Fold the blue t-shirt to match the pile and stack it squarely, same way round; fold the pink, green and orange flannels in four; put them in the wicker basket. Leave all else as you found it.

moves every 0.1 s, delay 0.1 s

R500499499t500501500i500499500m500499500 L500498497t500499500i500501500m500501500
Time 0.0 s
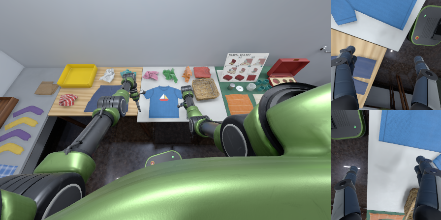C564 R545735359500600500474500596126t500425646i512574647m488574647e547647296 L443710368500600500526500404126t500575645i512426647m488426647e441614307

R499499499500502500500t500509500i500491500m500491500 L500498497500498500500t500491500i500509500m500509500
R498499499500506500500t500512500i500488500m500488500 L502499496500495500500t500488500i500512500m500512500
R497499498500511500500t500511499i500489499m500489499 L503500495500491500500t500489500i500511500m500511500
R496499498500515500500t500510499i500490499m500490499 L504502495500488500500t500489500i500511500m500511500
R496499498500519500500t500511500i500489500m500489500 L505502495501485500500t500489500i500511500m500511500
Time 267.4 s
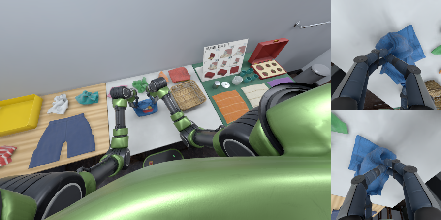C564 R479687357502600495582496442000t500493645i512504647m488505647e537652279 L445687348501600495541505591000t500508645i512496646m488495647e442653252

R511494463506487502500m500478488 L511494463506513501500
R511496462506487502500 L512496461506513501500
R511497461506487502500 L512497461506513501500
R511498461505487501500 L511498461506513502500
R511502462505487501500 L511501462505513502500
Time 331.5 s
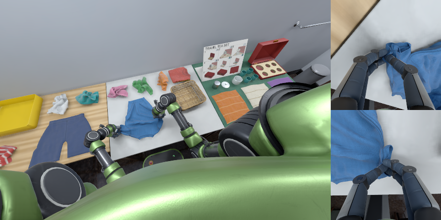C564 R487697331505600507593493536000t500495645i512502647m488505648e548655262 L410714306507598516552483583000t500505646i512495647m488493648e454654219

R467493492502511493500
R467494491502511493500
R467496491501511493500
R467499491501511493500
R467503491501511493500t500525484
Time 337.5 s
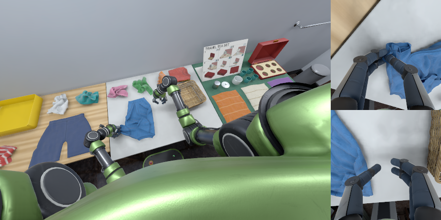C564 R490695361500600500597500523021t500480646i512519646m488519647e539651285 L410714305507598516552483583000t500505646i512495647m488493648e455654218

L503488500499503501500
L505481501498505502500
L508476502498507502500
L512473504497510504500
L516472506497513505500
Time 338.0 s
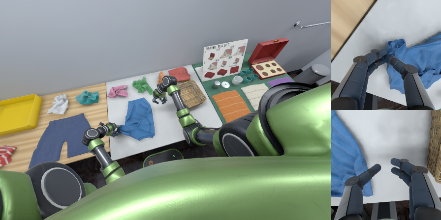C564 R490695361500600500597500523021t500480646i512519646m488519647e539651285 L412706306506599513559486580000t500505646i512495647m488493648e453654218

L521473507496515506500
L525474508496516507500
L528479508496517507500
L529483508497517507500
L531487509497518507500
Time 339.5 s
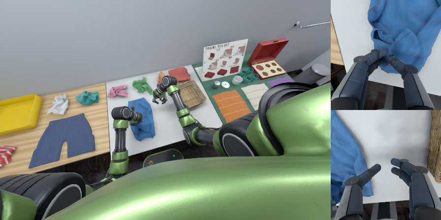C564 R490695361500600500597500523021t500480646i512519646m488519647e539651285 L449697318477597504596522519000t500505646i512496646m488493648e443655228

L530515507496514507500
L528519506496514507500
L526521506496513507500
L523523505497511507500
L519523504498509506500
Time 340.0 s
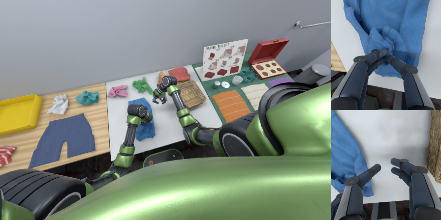C564 R490695361500600500597500523021t500480646i512519646m488519647e539651285 L460705321467594504594533499000t500504646i512496646m488493648e444655235

L514521503498506504500
L510517502499504503500
hold
hold
L500501500
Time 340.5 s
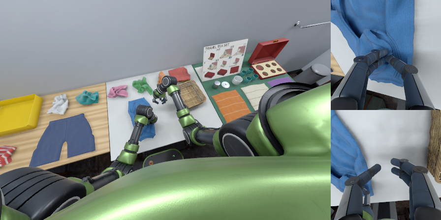C564 R490695361500600500597500523021t500480646i512519646m488519647e539651285 L464711322463593504592538492000t500504646i512496646m488493648e445655238

hold
L500500499
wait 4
R496499500 L500498498
R492500501 L500497498500499499500
R486500503 L500496496500497499500
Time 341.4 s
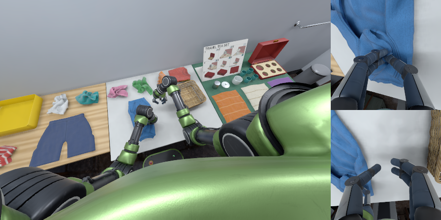C564 R489695361500600500597500523021t500480646i512519646m488519647e539651286 L464711322463593504592537493000t500504646i512496646m488493648e445655238

R482500504 L500495495501496499500
R478500505 L500495494501495498500
R476501505 L501495494501495498500
R474501506 L501496493500495498500
R474501506 L501496493500495498500
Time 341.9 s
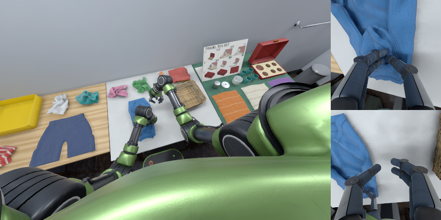C564 R481695363501600500597499523021t500480646i512519646m488519647e535649290 L465709320465594503594535499000t500504646i512496646m488493648e445655235

R474501507 L501498493500494499500
R475501507 L501499493500493500500
R474501507 L501500493500493500500
R475501506500501501500 L502500493500494500500
R474502506 L502500493500494500500
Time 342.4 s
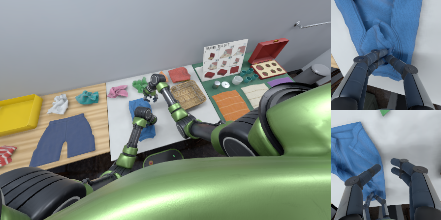C564 R470696366501600500597499523021t500480646i512519646m488519647e529645296 L465709317466594500594534507000t500505646i512496646m488493648e444655233

R475502506 L502501493500494500500
R475503507500501500500 L501501494500494500500
R476503507 L501502495501494500500
R477505507501501500500 L501503496501495500500
R479505507501502500500 L501504496500496500500
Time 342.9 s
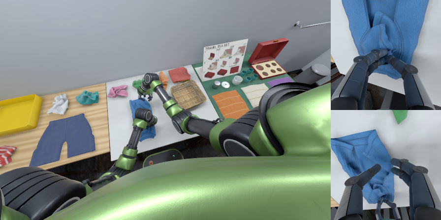C564 R460698369500600499598500521021t500480646i512519646m488519647e523641301 L466710315466594497593534515000t500505646i512496646m488493648e444655231

R482505505 L501505496
R487504503 L501504497500498500500
R492502502
hold
hold
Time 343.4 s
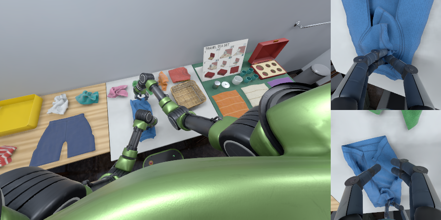C564 R454700372501600500598499520021t500480646i512519646m488519647e519638304 L466711314466594496592534519000t500505646i512496646m488493648e444655230

hold
L500501499t500471481m500525487
L499501499t500481488i500512493m500515492
L499502499t500503496i500494498m500497497
Lt500516499i500482500m500484499
L502501500t500520500i500481501m500482500
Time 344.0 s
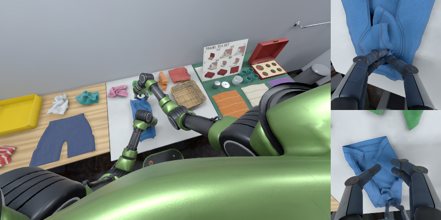C564 R453700372501600500598499520021t500480646i512519646m488519647e519638304 L466712314466594496592534519000t500506644i512493645m488492646e444655230

L504500500t500518502i500484502
L505500501t500509501i500493501m500494501
L505499501t500503500i500498500m500499500
L505498500
L504498500
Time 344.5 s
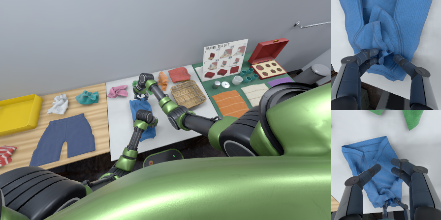C564 R453700372501600500598499520021t500480646i512519646m488519647e519638304 L467712315466594496592534519033t500526645i512476647m488476647e444655231

L503498500
L503496500
L503490500t500499500
R499500499 L503482500
R498500498 L500474500502498498500
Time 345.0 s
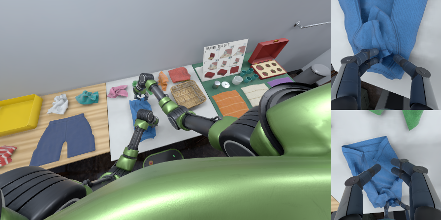C564 R453700372501600500598499520021t500480646i512519646m488519647e519638304 L468710315466594496592534519032t500525645i512476647m488476647e444655232

R495500498 L494470498504495496500
R492501497 L481467496506491493500
R489503496 L467467494507488491500
R488505495 L455470494508487490500
R488506495 L449475494508486490500
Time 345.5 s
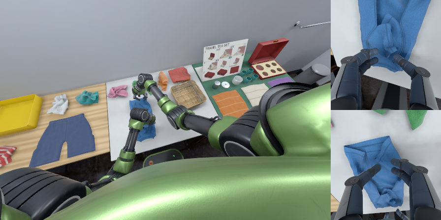C564 R450701371501600500598499520021t500480646i512519646m488519647e517637304 L462697314475597499592524530032t500525645i512476647m488476647e442655225

R490506496 L448480496507486491500
R491506496 L449484499504486491500
R492507497 L450488502502486491500
R493508497500500501500 L449490506500486492500
R495510497 L449492509499486492500
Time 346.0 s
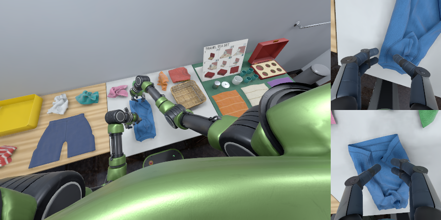C564 R446704370501600500598499520021t500480646i512519646m488519647e515635305 L440690314489599503586508550032t500525645i512476647m488476647e445655222

R496511497 L449493511499487492500
R498514497 L453496513499487493500
R499516498 L457497514499487495500
R500519498 L466498514499488497500
R500518499 L475498512500490499500
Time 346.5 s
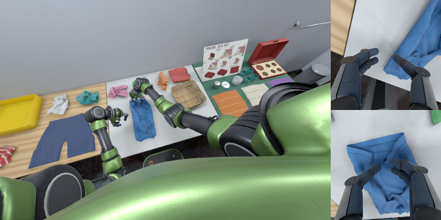C564 R445710369500600500598500520021t500480646i512519646m488519647e514634306 L420688319500600500575500566032t500525645i512476647m488476647e442655233

R501513499 L485499508
L494500504500497501500
hold
hold
L501499499
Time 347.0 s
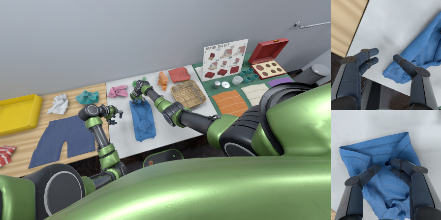C564 R444714369500600500598500520021t500480646i512519646m488519647e513633307 L415688322500600500571500571032t500525645i512476647m488476647e441655235

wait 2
Rt500501500m500499500
R502498499t500505500i500495500m500495500
R503498500
R504498500t500505500m500495500
R505499500t500505500i500495500m500495500
R505499500t500505500i500495500m500495500
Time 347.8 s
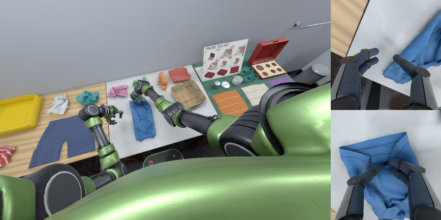C564 R445714369500600500598500520011t500486646i512514646m488514647e513634307 L415688322500600500571500571032t500525645i512476647m488476647e441655235

R505499500t500505500i500495500m500495500
R504499500t500506500i500495500m500494500
R504499500t500506500i500495500m500494500
R503499500t500506500i500494500m500494500
Rt500506500i500494500m500494500
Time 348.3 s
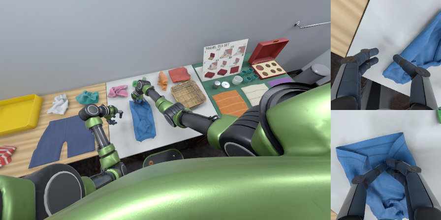C564 R447714369500600500598500520000t500493646i512508647m488507647e514634306 L415688322500600500571500571032t500525645i512476647m488476647e441655235

Rt500505499i500494499m500494499
Rt500508496i500495498m500493497
Rt500519490i500487494m500485493
Rt500528483i500480489m500477488
Rt500528481i500478487m500476486
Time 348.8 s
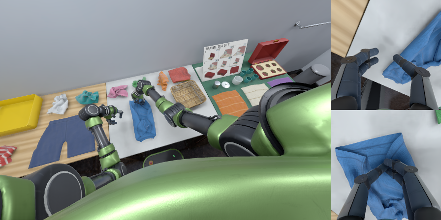C564 R447714369500600500598500520000t500498645i512503647m488503647e514634306 L415688322500600500571500571032t500525645i512476647m488476647e441655235

Rm500478487
Rt500524483
Rt500523484i500480489
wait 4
R502499499
hold
hold
hold
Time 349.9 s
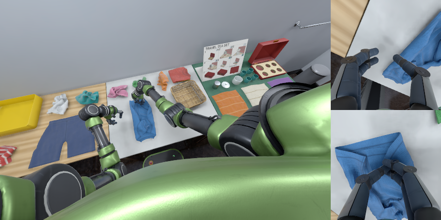C564 R447714369500600500598500520000t500502643i512501645m488500646e515634306 L415688322500600500571500571032t500525645i512476647m488476647e441655235

R501496500
R501493501
R500490502
R500490503
R501490505
R502491505
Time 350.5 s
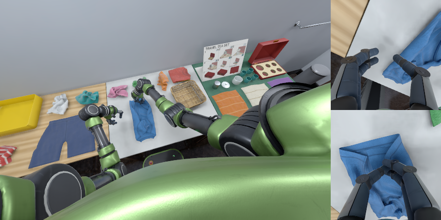C564 R447711371500600500598500520000t500502643i512501645m488500646e515634307 L415688322500600500571500571032t500525645i512476647m488476647e441655235

R502493504
hold
hold
hold
R501499501500502500500
R501499502500504500500
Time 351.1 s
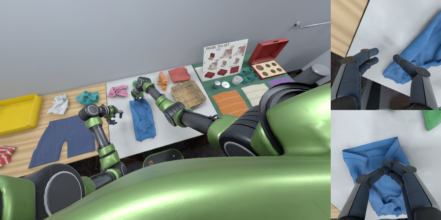C564 R447709372500600500598500519000t500502643i512501645m488500646e515634307 L415688322500600500571500571032t500525645i512476647m488476647e441655235

R501499504500507500500
R501498505500509500500
R501498506500511500500
R500498507501512500500
R501499507501512500500
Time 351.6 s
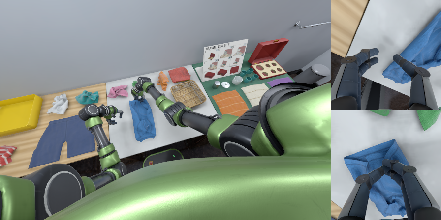C564 R447709374500600500600500506000t500502643i512501645m488500646e515634307 L415688322500600500571500571032t500525645i512476647m488476647e441655235

R501499507501512500500
R501500507500512500500
R501500507500513500500
R501501507500513500500
R501503506500513500500
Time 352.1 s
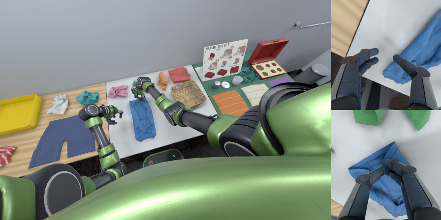C564 R447709378500600500599500488000t500502643i512500645m488500646e515633308 L415688322500600500571500571032t500525645i512476647m488476647e441655235

R502504506501512500500
R502504505501511501500
R502503504501509501500
R501503503500507500500
R501501502500504500500
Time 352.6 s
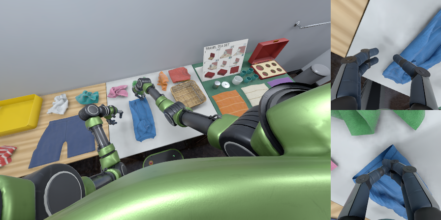C564 R448711380500600500596500473000t500502643i512500645m488500646e514633308 L415688322500600500571500571032t500525645i512476647m488476647e441655235

hold
hold
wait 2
R502501500500501500500
R503503501500502500500
R504505502500503500500
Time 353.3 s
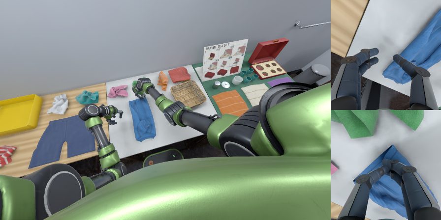C564 R448712381500600500596500471000t500502643i512500645m488500646e514633308 L415688322500600500571500571032t500525645i512476647m488476647e441655235

R504505502500503500500
hold
hold
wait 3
R500500500t500522485i500482490m500481489 L501499501
R499500500t500511491i500492494m500491493 L501499502
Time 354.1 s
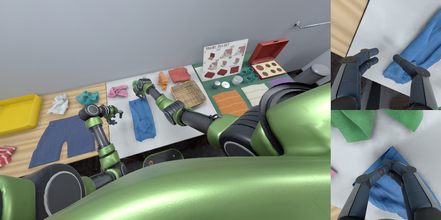C564 R449713381500600500595500468000t500502643i512500645m488500646e514632309 L415688322500600500571500571032t500525645i512476647m488476647e441655235

R498500500t500490500i500510500m500510500 L501499503
R498500500t500477502i500522501m500521501 L501499504
R498499500m500518502 L502499504
Rt500480503i500516502m500517502 L502499504
R499499499m500510501 L501500503
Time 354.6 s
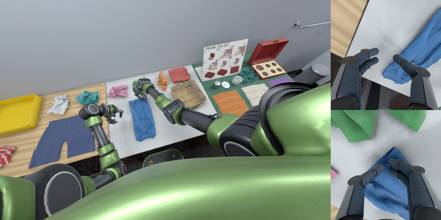C564 R448714382500600500595500468019t500482645i512519646m488517646e513631310 L415688324500600500571500571032t500525645i512476647m488476647e440655237

L501500504
R499499499i500502500m500502500 L501499504
R499499500 L501499504
L501499504
R499498500 L501499503
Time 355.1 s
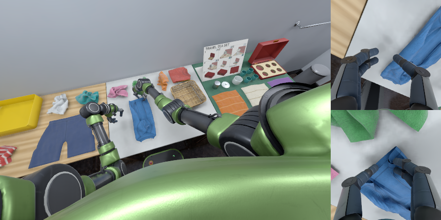C564 R447714382500600500595500468033t500474646i512524647m488524647e512630310 L415688326500600500571500571032t500525645i512476647m488476647e440655238

L500499503
L500499504
R500496499500501500500 L500500509500497500500
R501493500 L499501515500494500500
R501490500500502500500 L499503524500491500500
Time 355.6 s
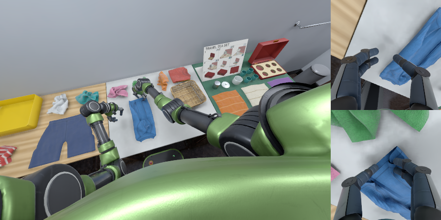C564 R446713382500600500595500468033t500474646i512525647m488524647e512630310 L415688328500600500569500572032t500525645i512476647m488476647e439654241

R501487500500502500500 L499504532501488500500
R501486500500504500500 L501506538501485500500
R502486500500505500500 L501507541501483500500
R504486500500508500500 L504509542500483500500
R505486500500511500500 L507510542500483500500
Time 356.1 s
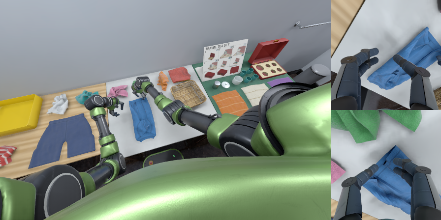C564 R447708382500600500593500463033t500474646i512525647m488524647e514633308 L415691343501600500554500584032t500525645i512476647m488476647e436653250

R506487500500512500500 L510511542501483501500
R508489500500513500500 L512513542501483501500
R509491500500513500500 L513514541501483501500
R509493500500514500500 L514515540501483500500
R509497500500514500500 L514515537501485500500
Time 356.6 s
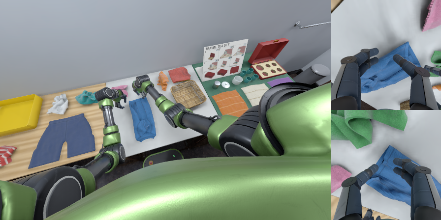C564 R449704383500600500585500447033t500474646i512525647m488524647e516636305 L419697361500600499532501595032t500525645i512476647m488476647e436649262

R508498500501514500500 L514515534501487500500
R507499499501512500500 L512513528501489501500
R505499498500509500500 L510511521501492501500
R503499499 L507506512501495500500
R502499499500503500500
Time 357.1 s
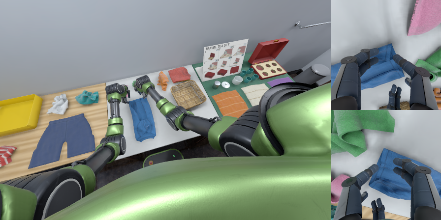C564 R452703383500600500574500433033t500474646i512525647m488524647e517638302 L424703373500600500515500599032t500525645i512476647m488476647e437645271

hold
R501499499
hold
hold
R500502501499499500500 L501502500499500500500
R500505503498499500500 L502506501498500499500
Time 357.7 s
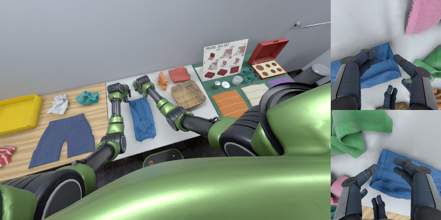C564 R452703383500600500573500432033t500474646i512525647m488524647e517638302 L424703374500600500514500599032t500525645i512476647m488476647e437645271

R499509505496499500500 L503510503497500498500
R499513505495499499500 L504513505496500498500
R499516504495499499500 L504516504495500498500
R500517503495499499500 L503517503495500497500
R500517501 L502517501
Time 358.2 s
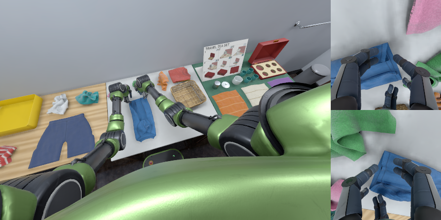C564 R452708385501600494574495433033t500474646i512525647m488524647e514632309 L426708376503600495514505599032t500525645i512476647m488476647e436642277

R501516500 L501516500
R501514499 L501514499
R501510499 L501511498
R501506499500500500500 L501506499
hold
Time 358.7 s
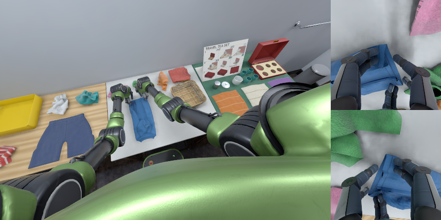C564 R451715385502600492574493434033t500474646i512525647m488524647e512628312 L426715376505600493514507599032t500525645i512476646m488476647e435641279

hold
hold
hold
R502500498t500505500i500495500m500494500 L500500498t500496500i500505500m500505500
R503500497 L500501496
R504500496t500505500i500495500m500494500 L500501495t500496500m500505500
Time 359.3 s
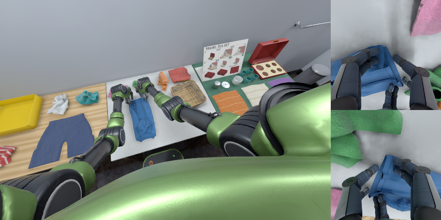C564 R452715385502600492574493434026t500478646i512521647m488521647e512628312 L426715376505600493514507599026t500522645i512479646m488479647e435641279

R504500496t500505500i500495500m500494500 L500501495t500496500i500504500m500505500
R504500496t500505500i500495500m500494500 L500501495t500496500i500504500m500505500
R504500496t500505500i500495500m500494500 L500501495t500496500i500504500m500505500
R504500496t500505500i500495500m500494500 L500500495t500496501i500503501m500505500
R503500497t500505500i500495500m500494500 L500500495t500496500i500503501m500505500
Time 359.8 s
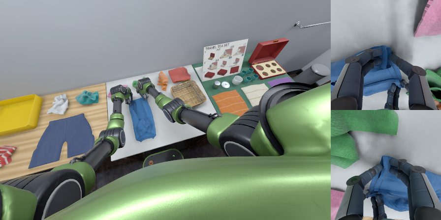C564 R453715384502600491574493434012t500485646i512514647m488513647e513631310 L426715374504600493514507599014t500516645i512485646m488486647e435642277

R503500497t500505500i500495500m500494500 L500501495t500495500i500503501m500505500
R503500497t500506500i500495500m500494500 L500501495t500495500i500504501m500505500
R503500497t500506500i500495500m500493499 Lt500495500i500504501m500505500
Rt500506499i500495500m500493499 Lt500495500i500504500m500505500
Rt500507499i500494499m500493499 Lt500494500i500505500m500506500
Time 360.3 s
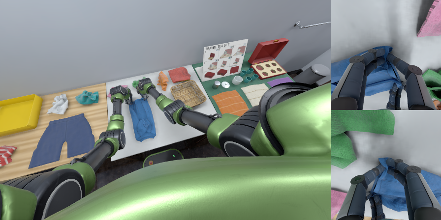C564 R454715383502600491574493434000t500491646i512508647m488507647e514632309 L425715373504600493514506599002t500510646i512491647m488492647e435643276

Rt500502499i500494499m500498499 Lt500494500i500505500m500506500
R501501499i500494500 Lt500493499i500505500m500507499
Rt500503499i500497500m500497499 Lt500498499i500505500
Rt500514494i500493496m500489496 Li500506499m500503498
Rt500523487i500485491m500481491 Lt500491496i500505498m500508497
Rt500530481i500479487m500476487 Lt500480490i500512494m500515493
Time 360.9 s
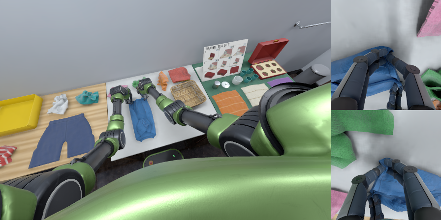C564 R454715383502600491574493434000t500493646i512504647m488506647e514632309 L425715373504600493514506599000t500509647i512495647m488495648e435643276

Lt500471483i500519489m500522488
Rt500527483 Lt500471481i500520488m500524486
Lt500473482
Lt500474483
hold
R501499499 L501500499
R501497499 L501498499
R501494500 L501494498
R501490500 L501491498
